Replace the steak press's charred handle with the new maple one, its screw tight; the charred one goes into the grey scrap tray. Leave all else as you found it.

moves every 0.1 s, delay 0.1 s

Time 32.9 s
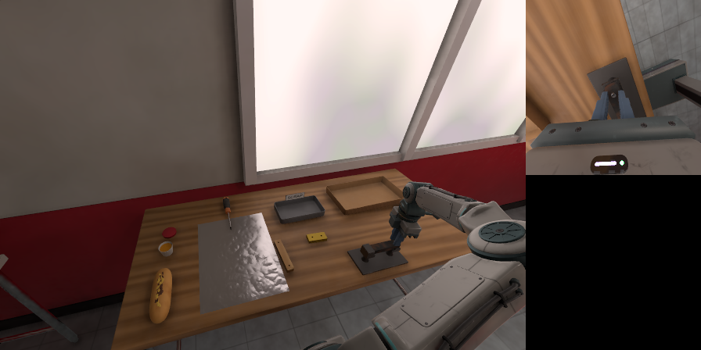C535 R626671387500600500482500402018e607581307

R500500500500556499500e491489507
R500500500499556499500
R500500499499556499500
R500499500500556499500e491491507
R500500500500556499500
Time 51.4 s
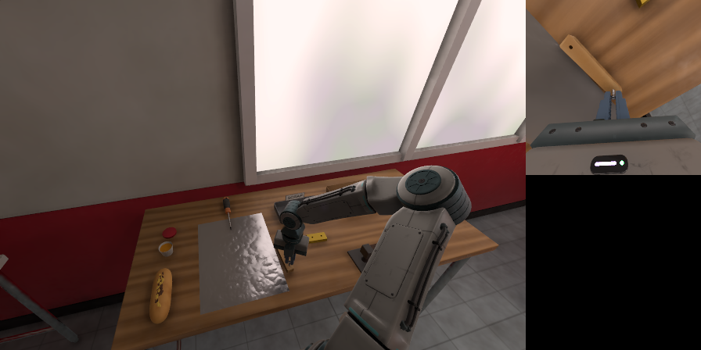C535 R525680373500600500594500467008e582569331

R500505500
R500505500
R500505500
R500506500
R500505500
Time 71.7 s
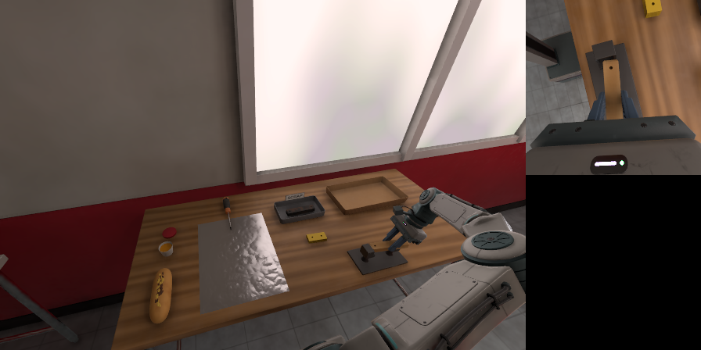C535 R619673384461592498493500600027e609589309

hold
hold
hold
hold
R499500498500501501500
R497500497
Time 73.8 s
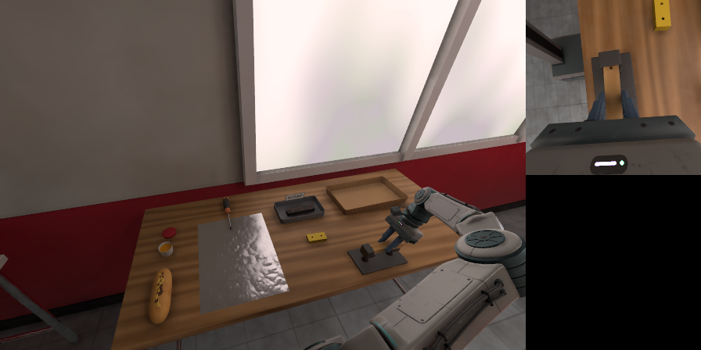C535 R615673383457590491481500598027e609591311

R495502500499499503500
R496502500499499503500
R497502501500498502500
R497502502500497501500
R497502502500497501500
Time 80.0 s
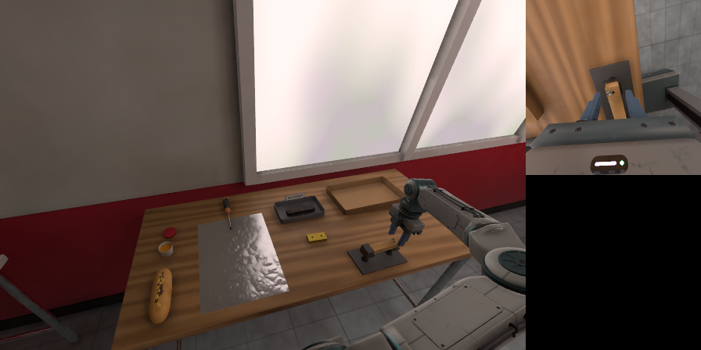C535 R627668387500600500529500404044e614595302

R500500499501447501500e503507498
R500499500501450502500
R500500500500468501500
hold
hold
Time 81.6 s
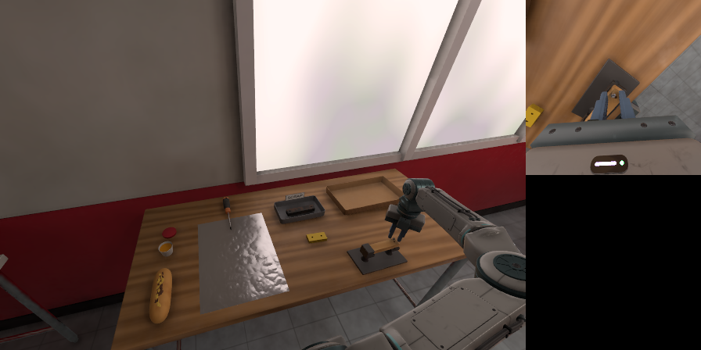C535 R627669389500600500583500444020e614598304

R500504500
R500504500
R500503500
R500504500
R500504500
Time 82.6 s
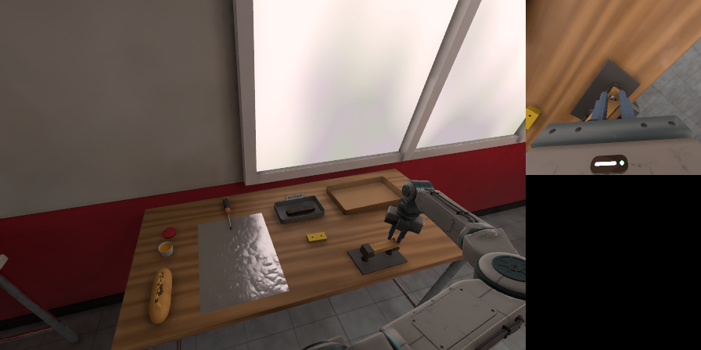C535 R628671389500600500583500444020e614600304

hold
hold
hold
hold
hold
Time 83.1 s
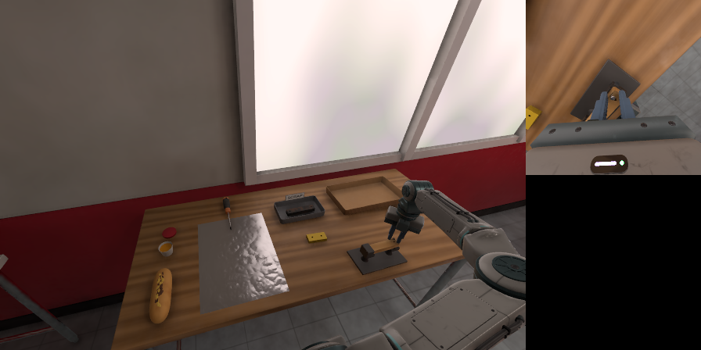C535 R628671389500600500583500444020e614600304

hold
hold
hold
hold
hold
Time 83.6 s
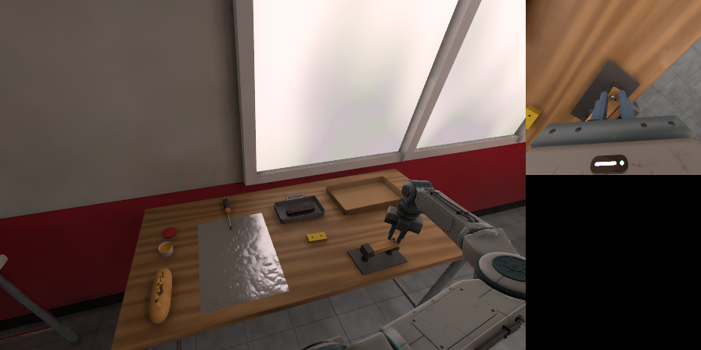C535 R628671389500600500583500444020e614600304

hold
hold
hold
R499499500
R499498499
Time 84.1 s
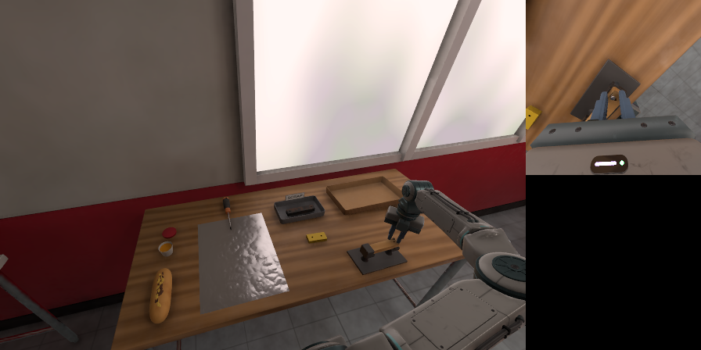C535 R628671389500600500583500444020e614600304

R499498499
hold
hold
hold
hold
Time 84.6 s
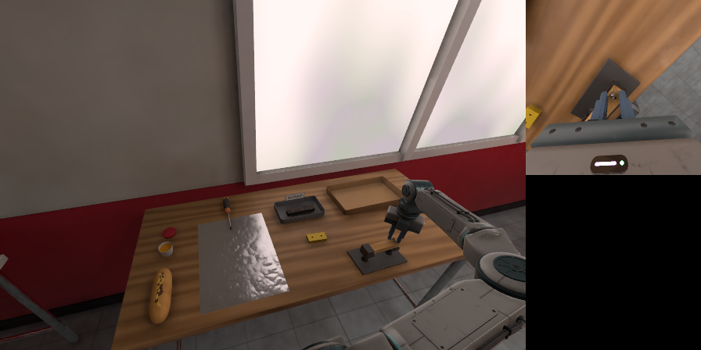C535 R627670389500600500583500444020e614599304

R500500500500500500480
hold
hold
hold
hold
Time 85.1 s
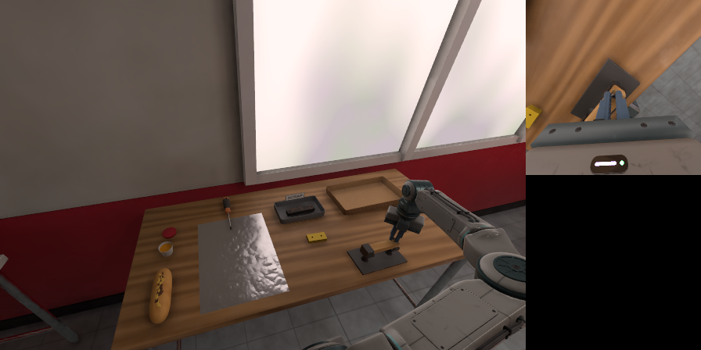C535 R627670389500600500583500444008e614599304

hold
hold
hold
hold
R500498500
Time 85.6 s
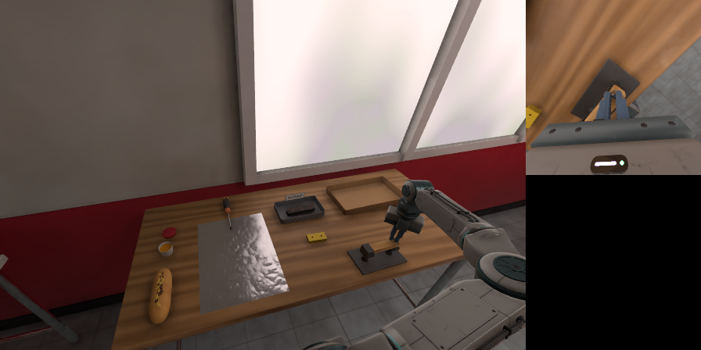C535 R627670389500600500583500444008e614599304

R500497500
R500496500
R500496500
R500496500
R499497500
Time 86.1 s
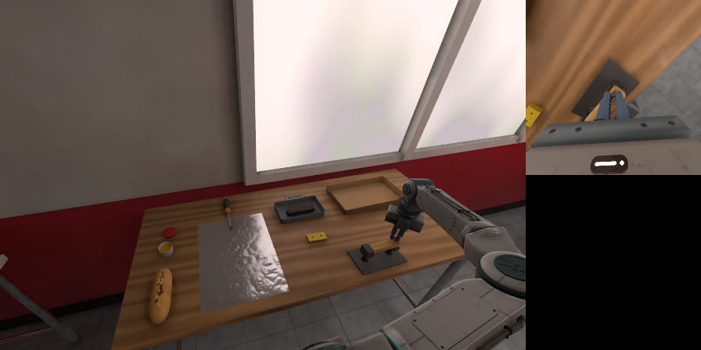C535 R627669389500600500583500444008e614598304

hold
hold
R500499500
R500498500
R500497500
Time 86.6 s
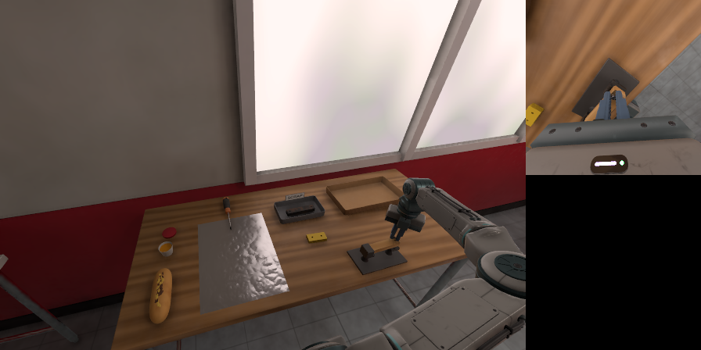C535 R627668389500600500583500444009e614598303

R500497500
R500496500
R500496500
R500500500
hold
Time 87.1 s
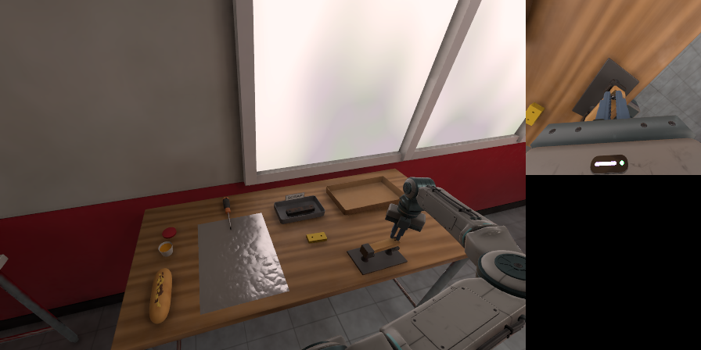C535 R627668389500600500583500444009e614597303

hold
hold
hold
hold
hold
hold
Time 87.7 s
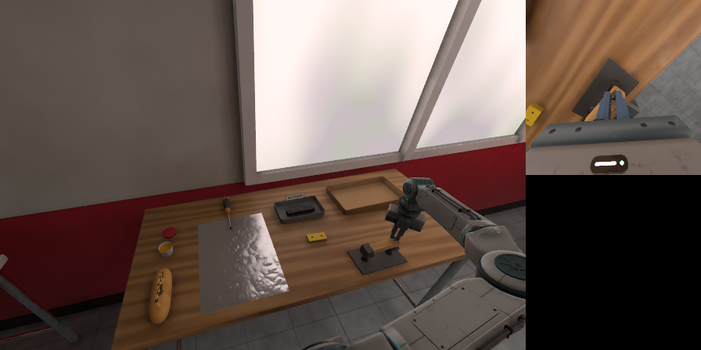C535 R627668389500600500583500444008e614598303

hold
hold
R500499500500505500500
R500499500500522499500
R500499500500538499500
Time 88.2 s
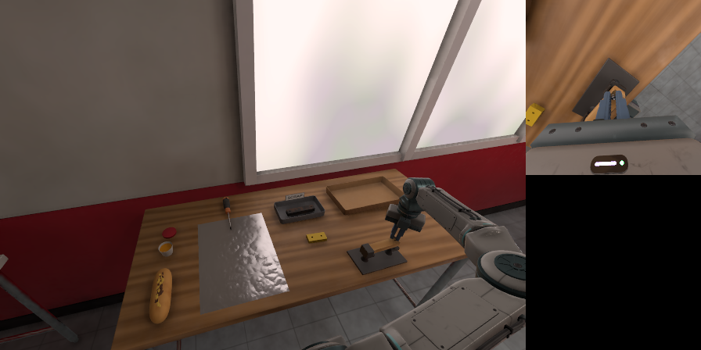C535 R627668389499600500582500442009e614598304

R499498500500545499500
R499498500500547499500
R500499500499547499500
R500499499499547499500
R500499499499547498500
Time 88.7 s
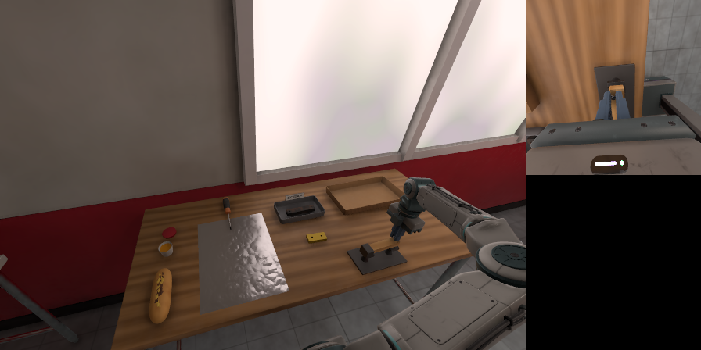C535 R627668389499600500516500401009e612592305

R500499500499547499500
R500498500500547499500
R500499500500547499500
R500499499499547499500
R500499500499547499500
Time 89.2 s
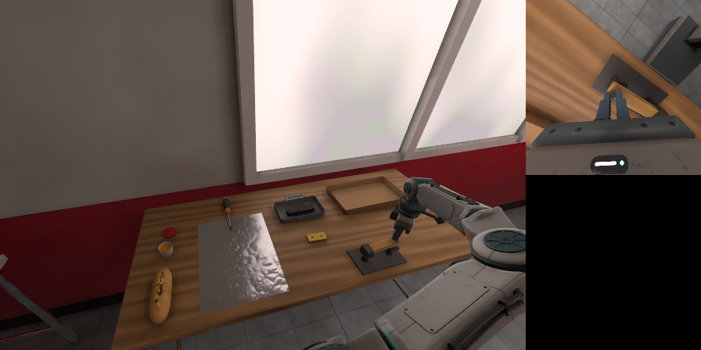C535 R627668389500600500434500425009e609585307

R501498500500547499500
R501498500500547499500
R500500500499546499500
R500499500499546499500
R500499499500547499500
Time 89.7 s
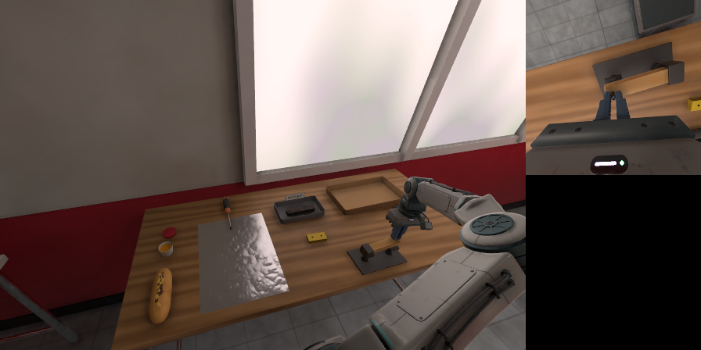C535 R627667389500600500400500502009e604578311

R500499499500547499500
R500499500500547499500
R500499501499547499500
R500498500499547499500
R500499499500546499500
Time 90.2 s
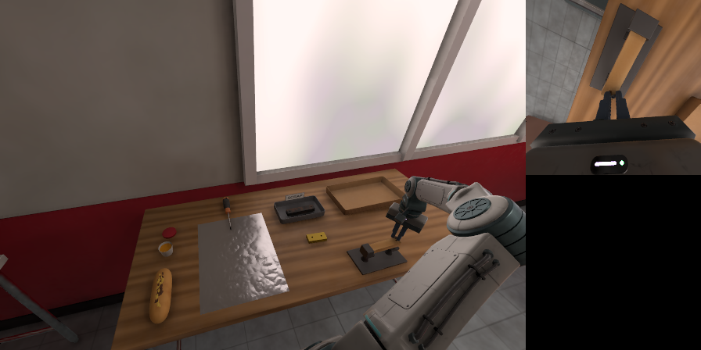C535 R627667389500600500437500578009e598572315

R500499499500546499500
R500499499499547499500
R500498500499547499500
R500498500500546499500
R500498500500546499500
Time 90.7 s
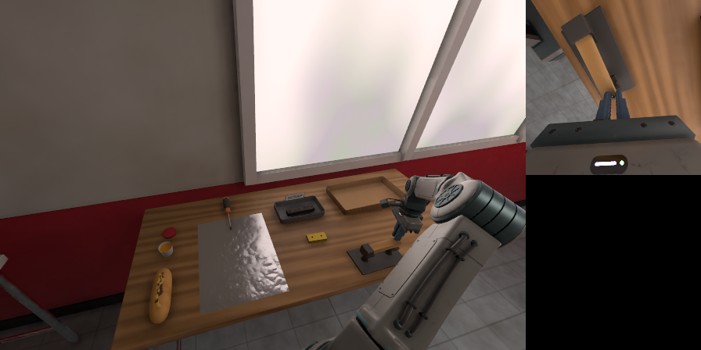C535 R627667389499600500528500596009e590567321

R500498500499546499500
R500498500499546499500
R500498500500546498500
R501498500500545499500
R501498500500529499500
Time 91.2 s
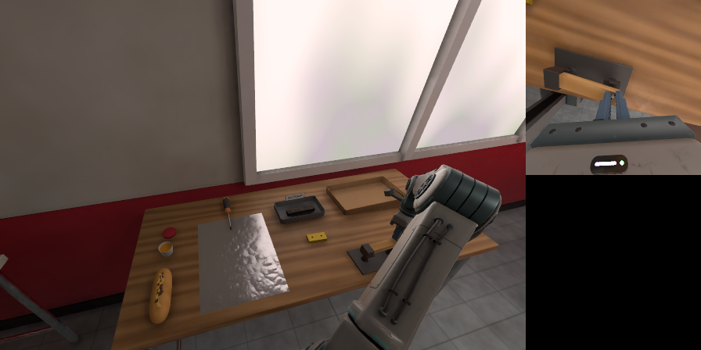C535 R627667389500600500588500548009e585565325

R501498500500511499500
hold
hold
hold
R500500500500488500500
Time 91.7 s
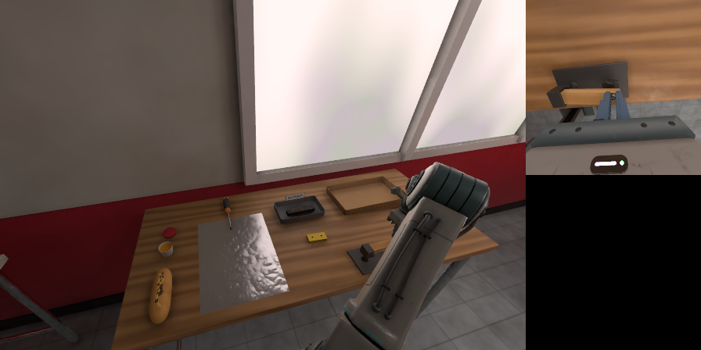C535 R627667389500600500597500523009e583565327

R500500499500477501500
R500500499500473501500
R500500500500473501500
R499500500500473501500
R499501500500474500500
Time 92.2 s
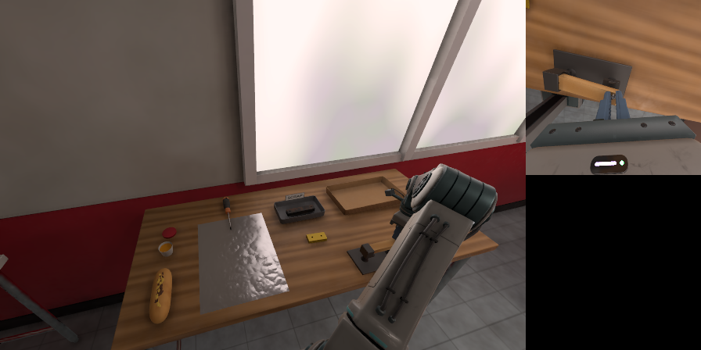C535 R627667389500600500582500557008e585565325

R499501499500474501500e508503493
R500501499500474501500
R501501499500474501500
R500501500500473500500
R499501500500473500500
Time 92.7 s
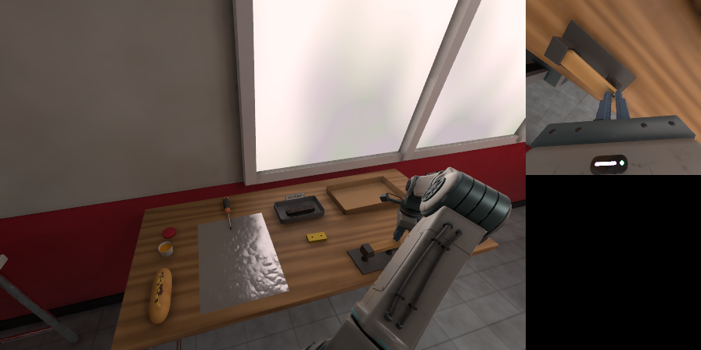C535 R627667389500600500541501591008e589567322

R499501500500474501500
R499501500501474501500e509504494
R500501500501474501500
R500501500500474500500
R500502500500476500500
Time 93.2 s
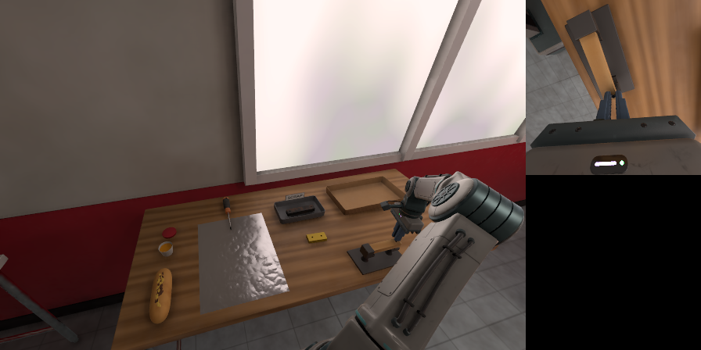C535 R627668389499600500497500600008e592568320

R499501501500485500500
R500501500
hold
hold
hold
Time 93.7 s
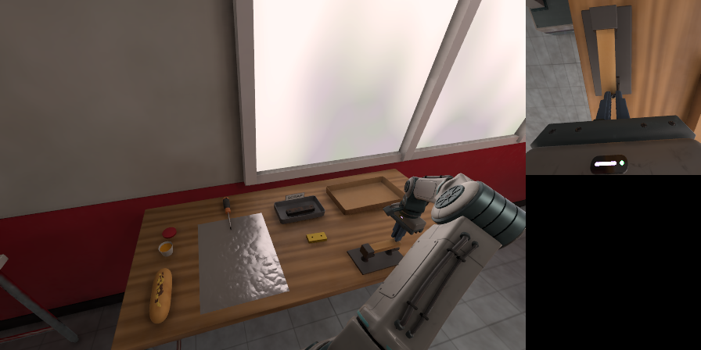C535 R627668389500600500474500596008e593569319

hold
hold
R500501501
R499501502
R499501502
R499501503
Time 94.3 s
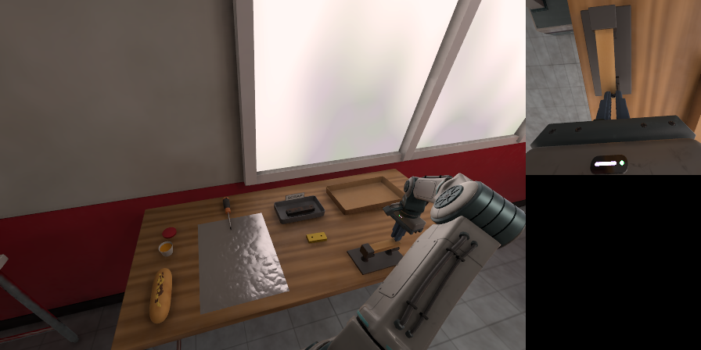C535 R627668389500600499474501597008e593569320

R499501503
hold
hold
R500500500
R500501500
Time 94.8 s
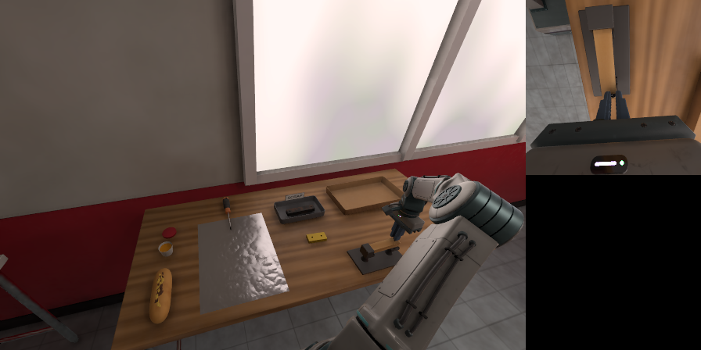C535 R627668390500600499474501597008e593570320

hold
R500501500
R499501500
hold
hold
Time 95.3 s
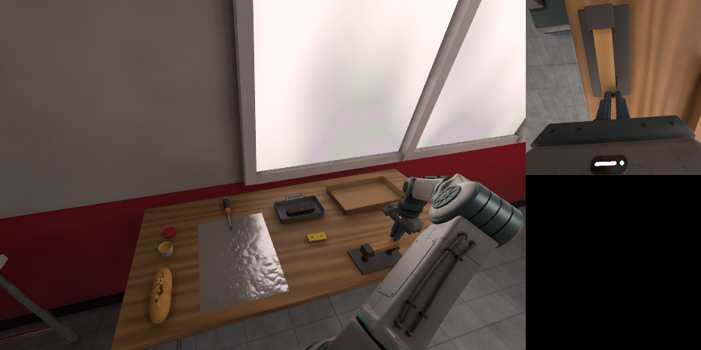C535 R627669390500600500474501597008e593570320

hold
R500500500500500501510
hold
hold
hold
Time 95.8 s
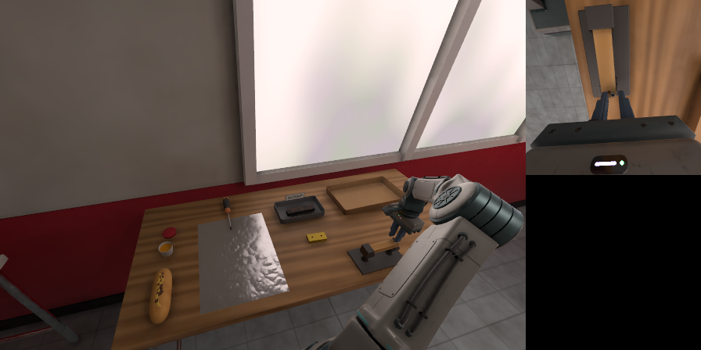C535 R627669390499600499474500597018e593570320

R499500500
R498500499
R497500499
R497500499
R497500499
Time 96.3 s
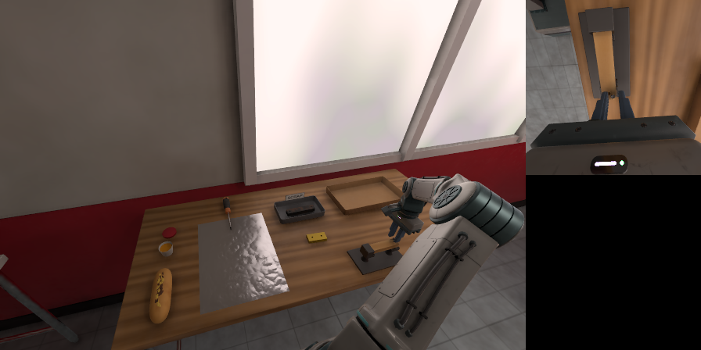C535 R626669390499600500474500597018e593570320

R498501500
R500503500
R500504500
R500503500
R500503499
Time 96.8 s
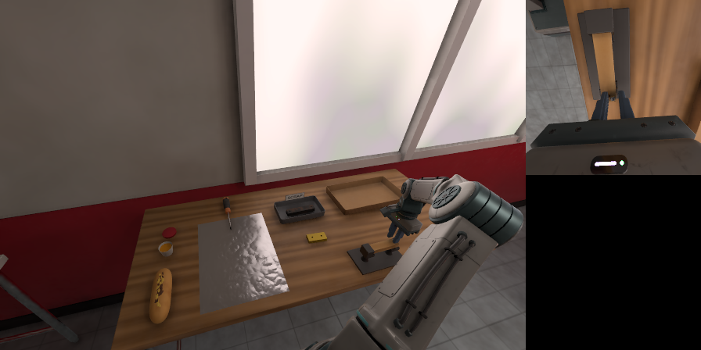C535 R625671390499600500474500597018e593570320

R500503499
R500504500
R500504500
R500500500
hold
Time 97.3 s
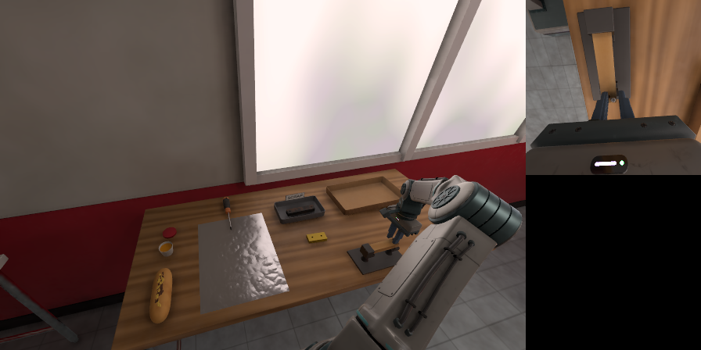C535 R626671390500600500474500597018e593570321

hold
hold
hold
hold
hold
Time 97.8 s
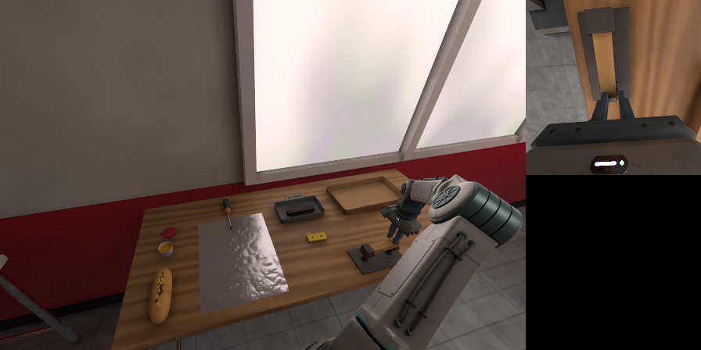C535 R625671390499600500474500597018e593570320

hold
hold
hold
hold
hold
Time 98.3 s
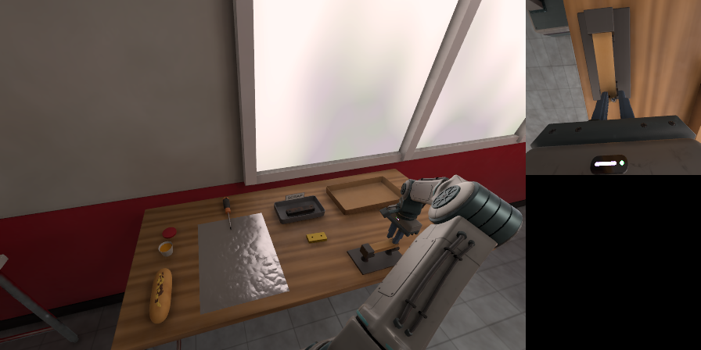C535 R625671390499600500474500597018e593570320

hold
hold
hold
hold
hold
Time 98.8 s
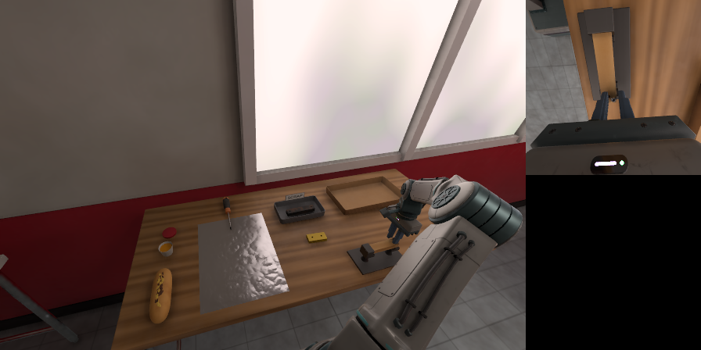C535 R625671390499600500474500597018e593570320

R500500500500500500482
hold
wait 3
R500502500
R500503500500500499500
R500503500501500496500
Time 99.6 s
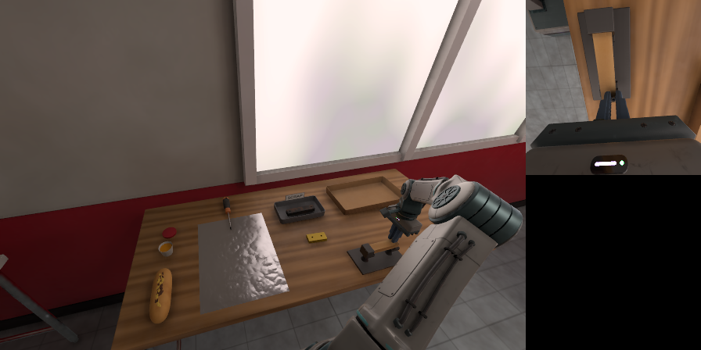C535 R626671390499600500474500597008e593570321

R500503500503500492500
R500502500503500489500
R500502500503500488500
R501502500503500488500
R501502499503500489500
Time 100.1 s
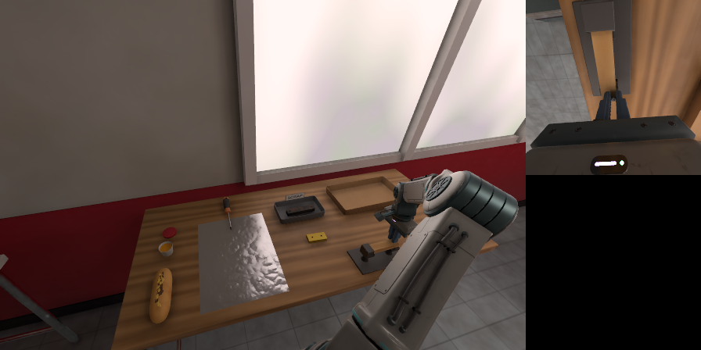C535 R626671390514599504474500596009e587564321

R501502499503500489500
R501501499503501488500
R501501499502501488500
R501501500502500489500
R501501500502500492500
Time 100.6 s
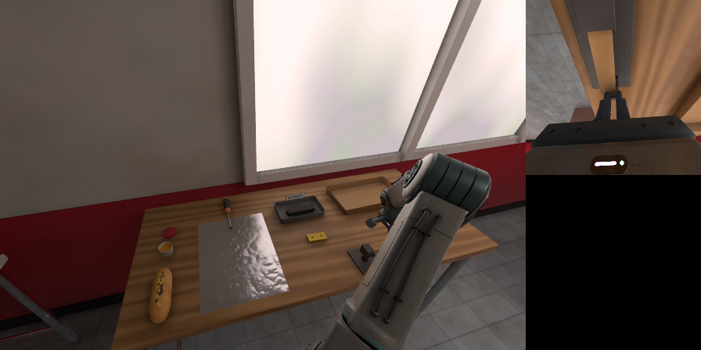C535 R626670390534593509474500597009e576557326

hold
hold
hold
hold
R500500500
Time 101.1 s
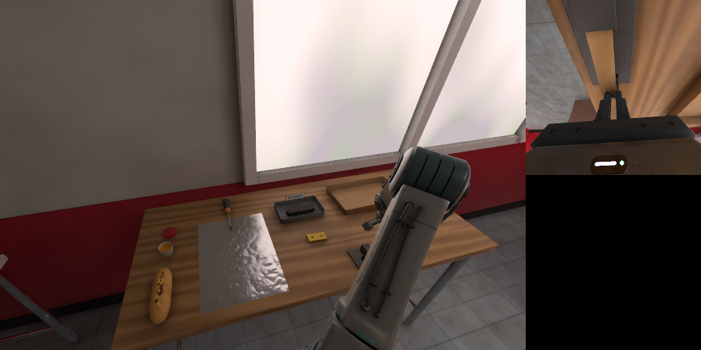C535 R626670390541591511474500597008e571556328

hold
hold
hold
R499500500500500500510
hold
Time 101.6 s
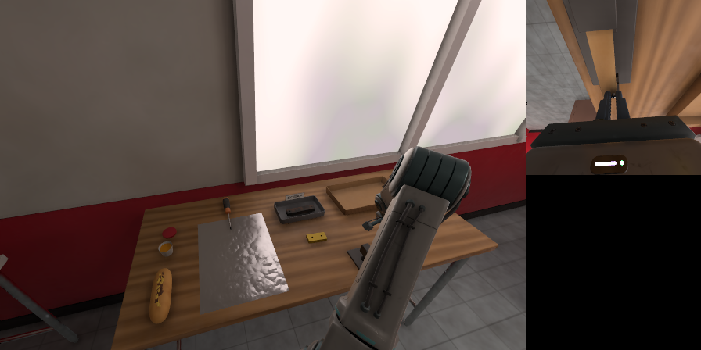C535 R626670390541591511474500597008e572556328

hold
R500501501499500504500
R500501500497501509500
R501501499496501513500
R501501500496500515500
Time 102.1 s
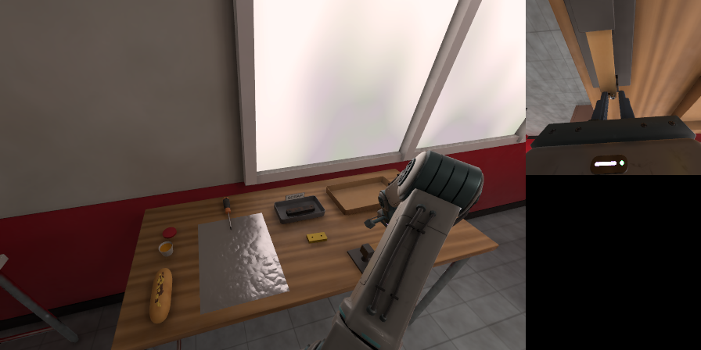C535 R626671390533594508475501597018e575557326

R501500501496500515500
R500501501497500514500
R499502501497500514500
R500502501496501514500
R501501501497501511500
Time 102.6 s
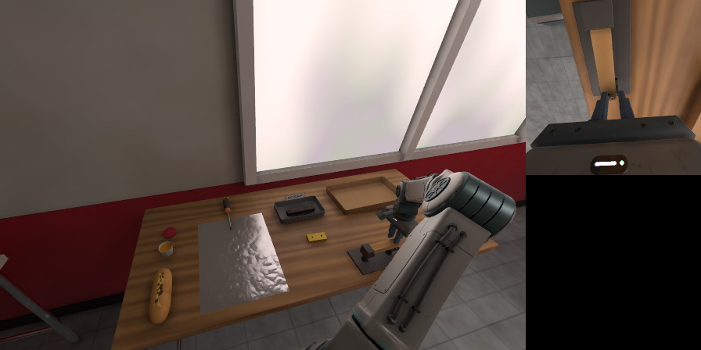C535 R626671390507600502475500597018e588566322

R500501500
hold
hold
hold
hold
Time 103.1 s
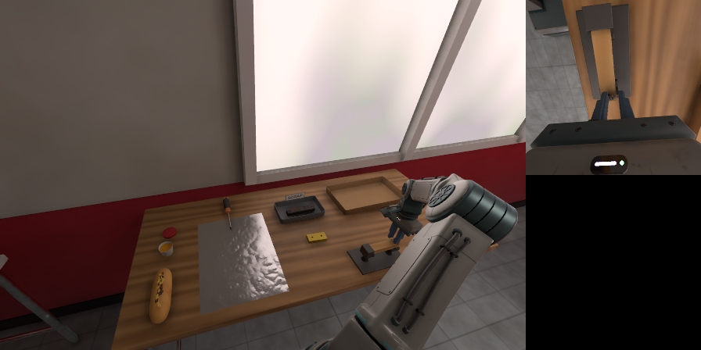C535 R626671390500600500475500597018e592570321

hold
hold
hold
hold
hold
